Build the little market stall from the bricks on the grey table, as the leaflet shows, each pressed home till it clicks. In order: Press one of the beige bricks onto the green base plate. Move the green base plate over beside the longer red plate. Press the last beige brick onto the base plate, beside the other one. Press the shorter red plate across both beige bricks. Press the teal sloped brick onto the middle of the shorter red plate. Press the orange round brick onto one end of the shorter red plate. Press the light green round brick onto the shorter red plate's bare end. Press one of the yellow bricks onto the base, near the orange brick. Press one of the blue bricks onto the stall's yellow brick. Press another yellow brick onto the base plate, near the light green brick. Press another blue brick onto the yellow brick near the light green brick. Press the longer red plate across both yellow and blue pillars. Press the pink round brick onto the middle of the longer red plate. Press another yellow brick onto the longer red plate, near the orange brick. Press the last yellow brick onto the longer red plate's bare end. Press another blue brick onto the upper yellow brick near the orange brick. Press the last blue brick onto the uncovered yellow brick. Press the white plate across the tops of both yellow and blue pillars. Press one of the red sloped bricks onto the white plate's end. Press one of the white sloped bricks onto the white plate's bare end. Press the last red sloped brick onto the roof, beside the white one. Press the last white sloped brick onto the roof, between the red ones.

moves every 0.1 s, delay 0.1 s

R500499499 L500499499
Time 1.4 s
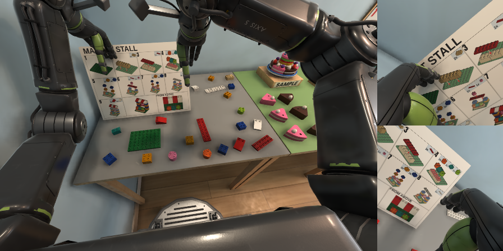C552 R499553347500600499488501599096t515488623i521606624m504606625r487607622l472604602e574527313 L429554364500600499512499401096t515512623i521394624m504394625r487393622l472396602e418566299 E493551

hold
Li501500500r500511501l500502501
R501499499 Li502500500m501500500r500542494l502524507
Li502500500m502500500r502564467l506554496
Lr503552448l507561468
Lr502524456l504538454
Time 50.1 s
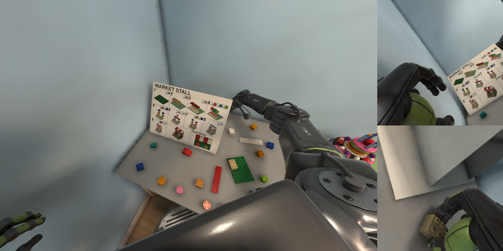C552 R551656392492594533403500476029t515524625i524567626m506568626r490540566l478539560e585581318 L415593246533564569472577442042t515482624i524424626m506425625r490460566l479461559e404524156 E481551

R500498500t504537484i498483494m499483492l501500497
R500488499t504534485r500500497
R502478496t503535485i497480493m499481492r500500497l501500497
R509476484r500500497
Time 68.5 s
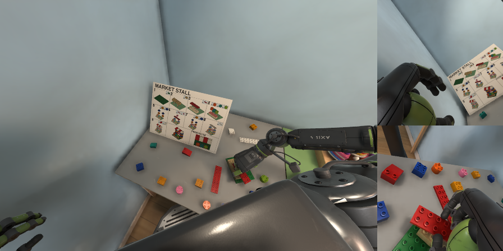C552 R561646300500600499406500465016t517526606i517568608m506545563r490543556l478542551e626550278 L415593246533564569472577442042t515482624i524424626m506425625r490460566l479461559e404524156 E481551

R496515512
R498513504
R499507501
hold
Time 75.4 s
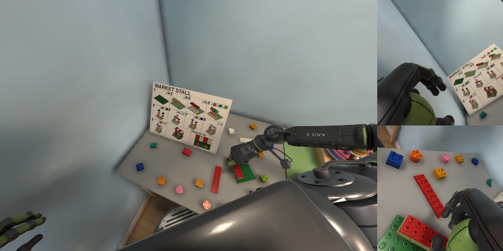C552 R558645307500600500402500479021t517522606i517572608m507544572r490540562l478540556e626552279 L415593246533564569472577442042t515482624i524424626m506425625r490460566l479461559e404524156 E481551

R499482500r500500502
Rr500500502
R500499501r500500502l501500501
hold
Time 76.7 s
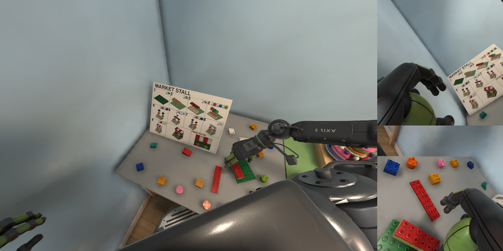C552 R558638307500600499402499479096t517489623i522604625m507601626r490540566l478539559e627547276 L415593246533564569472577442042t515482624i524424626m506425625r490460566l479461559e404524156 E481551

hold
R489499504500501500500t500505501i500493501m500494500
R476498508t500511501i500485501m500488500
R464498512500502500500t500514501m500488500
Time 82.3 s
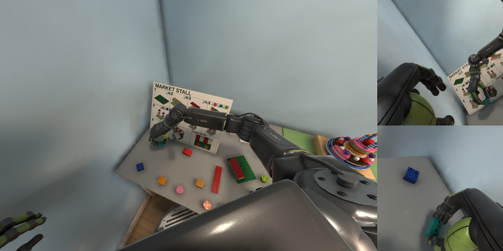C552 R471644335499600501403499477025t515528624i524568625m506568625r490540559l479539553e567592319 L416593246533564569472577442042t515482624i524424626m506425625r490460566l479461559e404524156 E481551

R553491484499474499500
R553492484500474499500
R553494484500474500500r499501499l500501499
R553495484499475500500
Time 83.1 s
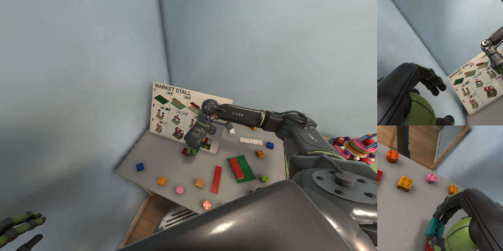C552 R516638320499600500446500416025t515528624i524568625m506568625r490542556l478541551e594583311 L415593246533564569472577442042t515482624i524424626m506425625r490460566l479461559e404524156 E481551

R554500484500474500500
R554500484499474500500
R553501484499474499500
R553502484500475499500
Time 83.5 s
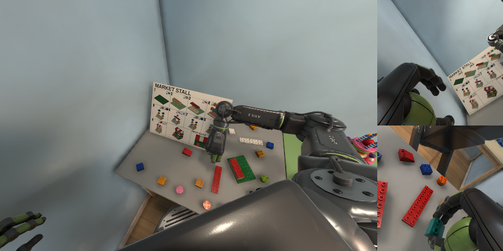C552 R539637313499600500481500402025t515528624i524568625m506568625r490543556l478542551e606577304 L415593246533564569472577442042t515482624i524424626m506425625r490460566l479461559e404524156 E481551

R550503485500475499500
R545505486499477499500
R533509490499483499500
R518515495500492500500
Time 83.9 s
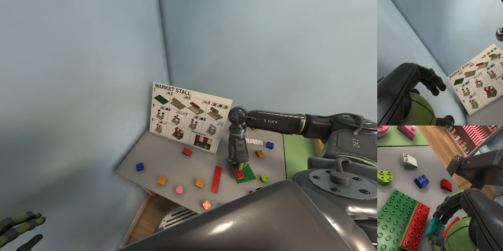C552 R558639307499600500513500401025t515528624i524568625m506568625r490543556l478542551e613572298 L415593246533564569472577442042t515482624i524424626m506425625r490460566l479461559e404524156 E481551

R506515499
hold
hold
hold
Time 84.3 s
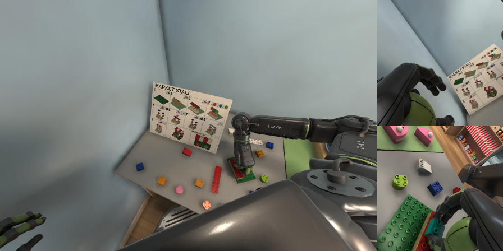C552 R563644306499600500521500402025t515528624i524568625m506568625r490543556l478542551e614572296 L415593246533564569472577442042t515482624i524424626m506425625r490460566l479461559e404524156 E481551

R500500500
hold
R499501501499499499500
R496503502499498497500
R495504502
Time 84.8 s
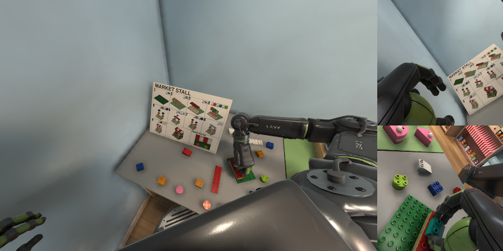C552 R562644306501600499522499402025t515528624i524568625m506568625r490543556l478542551e614572297 L415593246533564569472577442042t515482624i524424626m506425625r490460566l479461559e404524156 E481551

R497504502500499499500
R499503501
hold
hold
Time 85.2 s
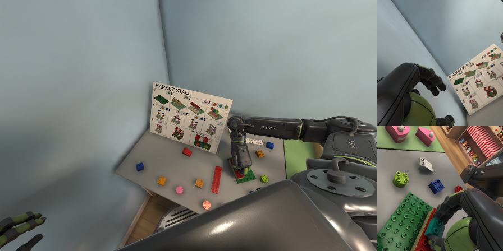C552 R561646306502600499523499403025t515528624i524568625m506568625r490543556l478542551e612575299 L415593246533564569472577442042t515482624i524424626m506425625r490460566l479461559e404524156 E481551

hold
hold
Rt503536484
R499500501
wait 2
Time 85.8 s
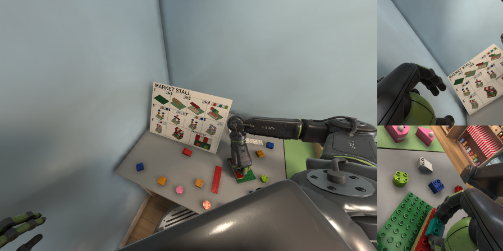C552 R561646306502600499523499403025t514528624i524568625m506568625r490543556l478542551e611575299 L415593246533564569472577442042t515482624i524424626m506425625r490460566l479461559e404524156 E481551

R500500500
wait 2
R500499500500501500500
R501500500500503500500
R501502500
R500504501
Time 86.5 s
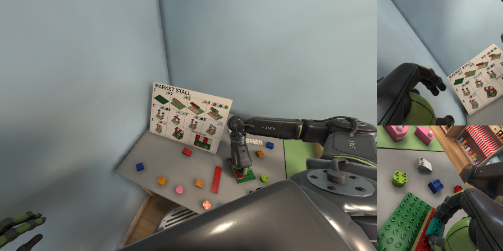C552 R561646306502600499520499402025t514528624i524568625m506568625r490543556l478542551e612575298 L415593246533564569472577442042t515482624i524424626m506425625r490460566l479461559e404524156 E481551

R500506501
R500509500
R500512500
R500513500499500500500
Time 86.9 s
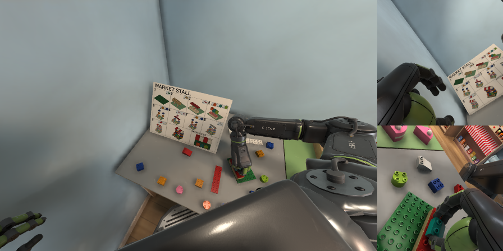C551 R562647306503600500520499402025t514527624i524567625m506567624r490543556l478542551e612575299 L415593247533564569472577442042t515482624i524424626m506425625r490460566l479461559e404524157 E481551

R501513500
R500512501
R500508501
R500504501
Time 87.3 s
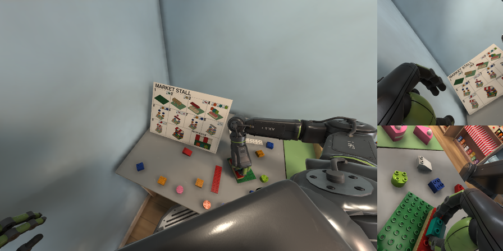C551 R562648306503600499520498402025t514527624i524567625m506567623r490543556l478542551e612575299 L415593247533564569472577442042t515482624i524424626m506425625r490460566l479461559e404525157 E481551

R500504501
hold
hold
R500501501
R500498501
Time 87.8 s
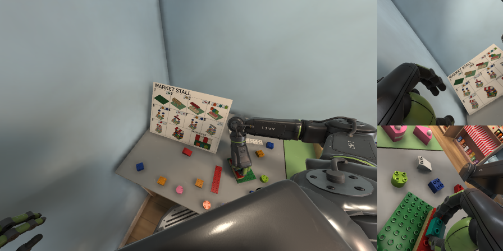C552 R562647306503600499520498402025t514527624i524567625m506567624r490543556l478542551e612575299 L415593246533564569472577442042t515482624i524424626m506425625r490460566l479461559e404524156 E481551

R500498501
hold
hold
R500499500500500501500
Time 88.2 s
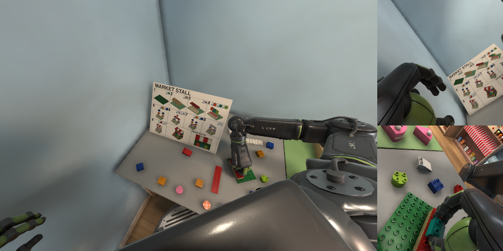C552 R561647306503600499520498402025t514527624i524567625m506567624r490543556l478542551e612575298 L415593246533564569472577442042t515482624i524424626m506425625r490460566l479461559e404524156 E481551

hold
R501501501
R500504501e499498502
R500507500
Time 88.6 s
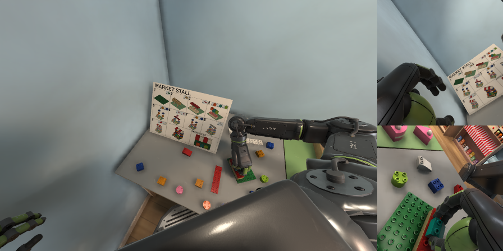C552 R562648306502600499520498402025t514527624i524567625m506567624r490543556l478542551e612574298 L415593246533564569472577442042t515482624i524424626m506425625r490460566l479461559e404524156 E481551

R500508500499500501500
R500510500
R500511500
hold
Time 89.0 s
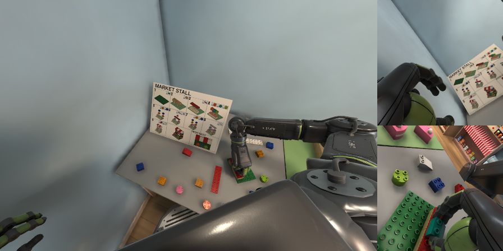C552 R562648306501600499520498402025t514527624i524567625m506567624r490543556l478542551e612574299 L415593246533564569472577442042t515482624i524424626m506425625r490460566l479461559e404525157 E481551

hold
R500507500
R500504500
R500503500
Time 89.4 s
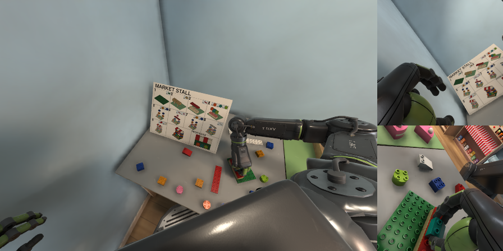C552 R562648306501600499520499402025t514527624i524567625m506567624r490543556l478542551e612574298 L415593247533564569472577442042t515482624i524424626m506425625r490460566l479461559e404525156 E481551

hold
hold
R500505500498500499500
R500508501497500498500
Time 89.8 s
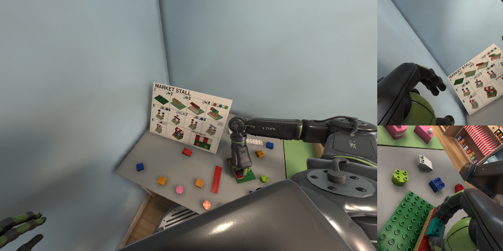C552 R562648306501600498520498402025t514527624i524567625m506567624r490543556l478542551e612575299 L415593246533564569472577442042t515482624i524424626m506425625r490460566l479461559e404525156 E481551

R500511500
R501513500
R501514499
R501513500
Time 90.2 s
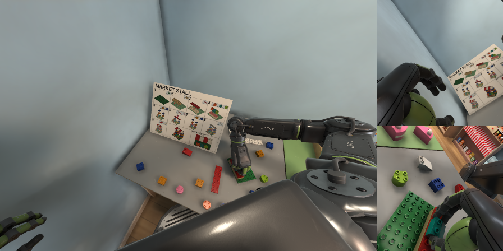C551 R562649307502600498520498402025t514527623i524567625m506568624r490543556l478542551e612575300 L415593247533564569472577442042t515482624i524424626m506425625r490460566l479461559e404525157 E481551

R500508500
R500504500
R500503500
hold
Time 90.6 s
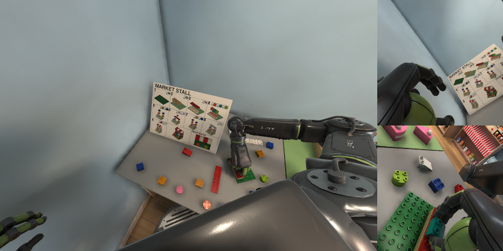C552 R562648306502600497520497402025t514527623i524567625m506568624r490543556l478542551e611575299 L415593247533564569472577442042t515482624i524424626m506425625r490460566l479461559e404525156 E481551

R500503500
hold
Rt504529490i498485496m499486495
R500502500t501510498i499495499m500495499
R500501500t500499500i500501500m500501500
R500500500t500497500i500503500m500503500
R500497501500500500500t500495500i500505500m500505500
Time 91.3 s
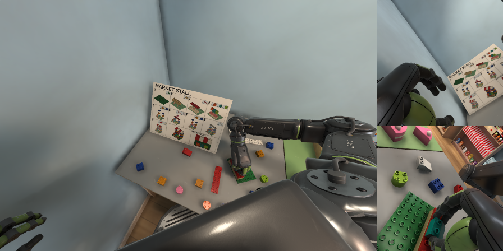C552 R562648306502600497520496402028t514525624i524569625m506569625r490543556l478542551e611575299 L415593246533564569472577442042t515482624i524424626m506425625r490460566l479461559e404525156 E481551

R500485500501500501500t501491500i500508500m500509500r500498504l501498502
R500475500502500502500t501493500i500505500m500505500r500499503l501497503
R500481500t501497500i500502500m500502500r500498507l500499504
R500493500l500499503
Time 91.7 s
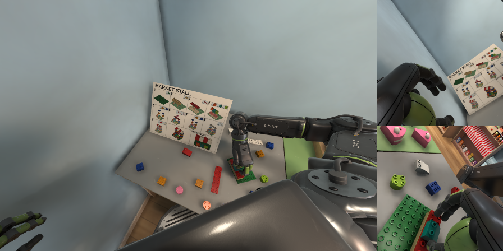C552 R562641306500600499520499402043t515517624i524576625m506576625r490542559l479539553e614571297 L415593246533564569472577442042t515482624i524424626m506425625r490460566l479461559e404525156 E481551

R500499500500500500500r500500504
R500500501r500500502l500500502
Rr500500502l500500502
hold
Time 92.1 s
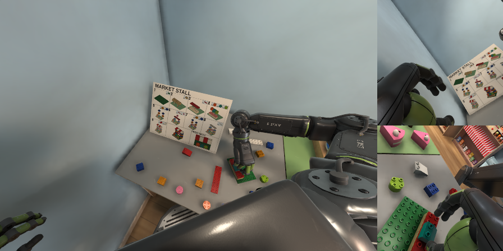C552 R562641306500600499520499402042t515518624i524575625m506576625r490541564l478539557e614571297 L415593246533564569472577442042t515482624i524424626m506425625r490460566l479461559e404525156 E481551

R499500500t500511501i500488500m500489501r500500502l501500503
R497501499501500500500
R497501499t500511500i500487500m500488500
R498501500501500501500t500512500i500494500m500492500
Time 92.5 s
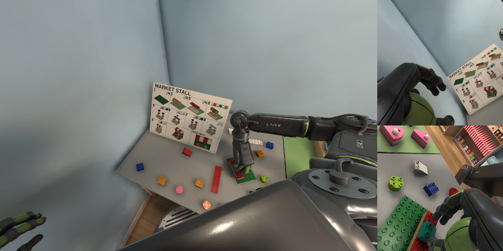C552 R561641306500600500520500402021t515528625i524563626m506565626r490541566l479539560e613572298 L415593246533564569472577442042t515482624i524424626m506425625r490460566l479461559e404525156 E481551

R499502501t500504500i500494500m500494500
R500506501t500504500i500496500m500495500
R500509500t500503499i499497499m500497499
R501510500t501513496i499493498m500493497r500500498l500500498
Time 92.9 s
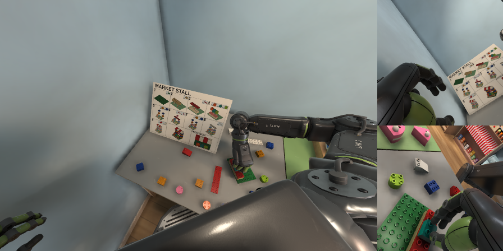C552 R561643306500600500520500402008t515534625i524557625m506558626r490541566l479539560e613572298 L415593246533564569472577442042t515482624i524424626m506425625r490460566l479461559e404525156 E481551

R501510500t500504499i500497499m500498499r500500499l500500499
R500511502500500500500t501509497i499495499m500495498r500500498l500500498
R500512504t502512495i499494498m500494497r500500497l500500497
Rt502511495i499496499l501500497
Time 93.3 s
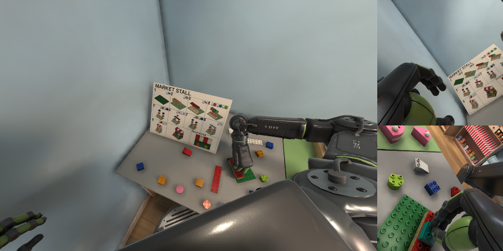C551 R561644305501600499520499402000t515543622i523552623m506552623r490541564l479539557e613573299 L415593247533564569472577443042t515482624i524424626m506425625r490460566l479461559e404525157 E481551

R499508505t501508497i499497500m500497499r500500497l501501498
R499503505t501506498i499498500m499498500r500500497l501501498
R499501505t500493503i501505502m500505503r500499503l500500502
Ri501505502m500505502r500499503
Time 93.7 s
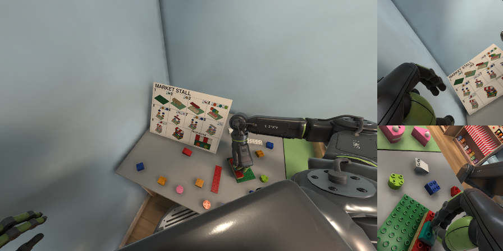C552 R561644306500600500520500402000t515543622i523553624m506553624r490540561l479540555e613573298 L415593247533564569472577442042t515482624i524424626m506425625r490460566l479461559e403525156 E481551

Ri501506502
R500502500t500496501i501505502r500500502l500500502
Rt500497501l500500502
R500499500t500487500i502518501m500512500
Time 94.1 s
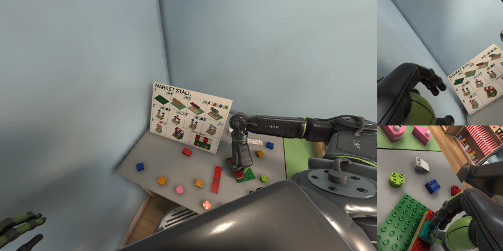C552 R561644306500600500520500402004t515537624i523554625m506557625r490540565l479539559e613573298 L415593246533564569472577442042t515482624i524424626m506425625r490460566l479461559e404525156 E481551

R500494500t500482500i501525500m500518500r500501501
R500486500i500522499m500516500
R499478500t500491500i499507500
R492478492500502500500i499499500
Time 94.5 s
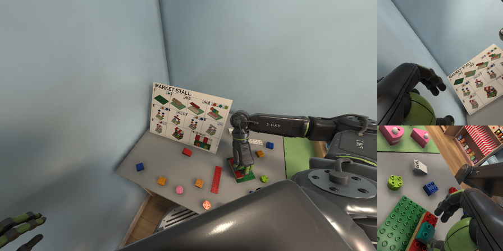C552 R560638305500600500520500402042t515520624i524579625m506574625r490540566l479539559e614571297 L415593246533564569472577442042t515482624i524424626m506425625r490460566l479461559e404525156 E481551

R479484480500505500500
R469492470500508500500i500498500
R465499466500509500500
R464503465500509500500
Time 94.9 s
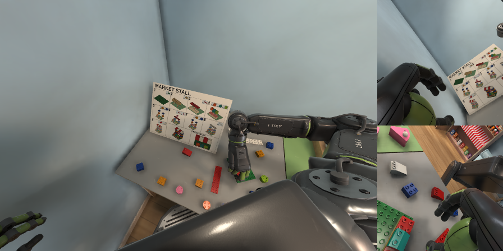C552 R548634294500600501510501400042t515518624i524575625m506575625r490540566l479539559e611573299 L415593246533564569472577442042t515482624i524424626m506425625r490460566l479461559e404525156 E481551

R464506465499509500500
R465509465499509500500e480521512
R465512466500509501500
R466513468500508501500
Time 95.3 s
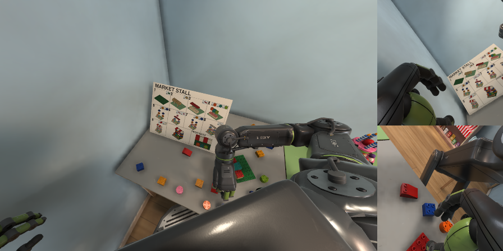C552 R533638278500600501497501400042t515518624i524575625m506575625r490540566l479539559e603583304 L415593246533564569472577442042t515482624i524424626m506425625r490460566l479461559e404524156 E481551

R469514470499507501500
R476514476500506501500
R484514485500504500500
R492511493500503500500
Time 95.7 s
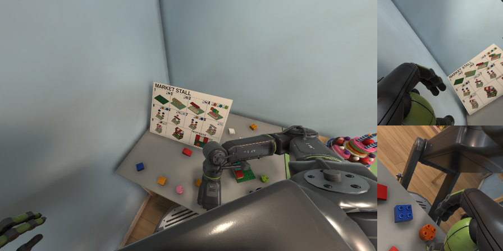C552 R522644268500600501488501401042t515518624i524575625m506575625r490540566l479539559e593594305 L415593246533564569472577442042t515482624i524424626m506425625r490460566l479461559e404524156 E481551

R498505498
hold
hold
hold
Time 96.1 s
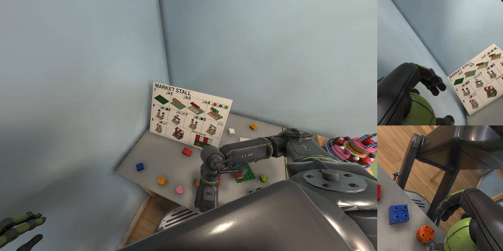C552 R521646267500600501487501401042t515518624i524575625m506575625r490540566l479539559e593595305 L415593246533564569472577442042t515482624i524424626m506425625r490460566l479461559e404524156 E481551

R500510502499499501500
R499520503498499501500
R499523502
R500519502
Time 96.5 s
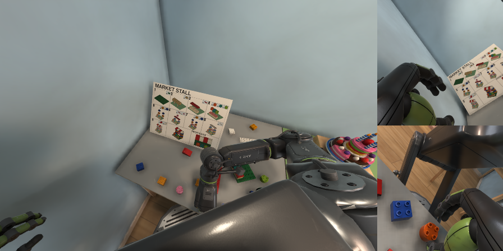C552 R521651267500600499488499401042t515518624i524575625m506575625r490540566l479539559e593596304 L415593246533564569472577442042t515482624i524424626m506425625r490460566l479461559e404524156 E481551

R500511501
hold
R501500501
hold
Rt500506500i500494500m500494500
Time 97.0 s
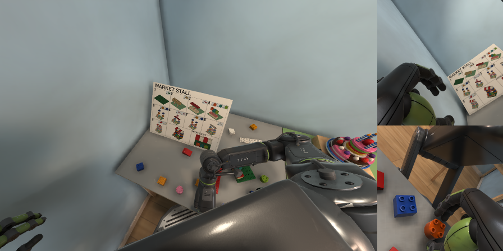C552 R521656267499600499488499401042t515518624i524575625m506575625r490540566l479539559e593598302 L415593246533564569472577442042t515482624i524424626m506425625r490460566l479461559e404524156 E481551

Rt500512500i500488500m500488500
Rt500512500i500488500m500488500
Rt500505499i500497499m500498499r500500499
Rt502519494i499493497m500494496r500500498l500500498
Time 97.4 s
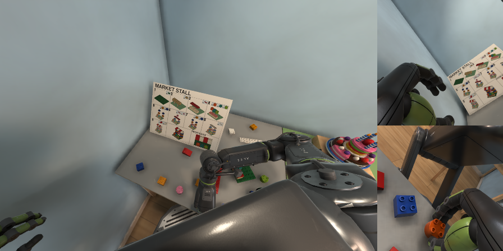C552 R521656267499600499488499401026t515525625i524567626m506566626r490540566l479539559e593598302 L415593246533564569472577442042t515482624i524424626m506425625r490460566l479461559e404524156 E481551

Rt504533487i498487495m499487494r500500497
R500498501t504537484i497482494m499483493r500500497l501500497
R501488501t504534485m499483493r500500497
R503478503500502500500t504535484i497479493m500481492r500500497l501501498
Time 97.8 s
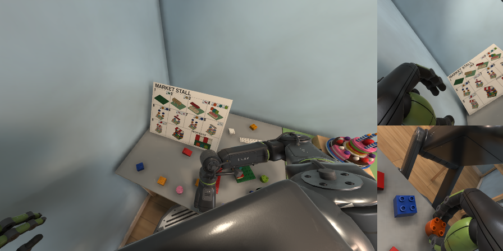C552 R521655267500600499488499401023t515529624i524568625m506567625r491540563l479539557e593598302 L415593246533564569472577442042t515482624i524424626m506425625r490460566l479461559e404524156 E481551

R509474512500508500500r499500497l500500498
R516474521500516500500l500500498
R524477530500523500500r500500497l500500498
R529481536499527500500
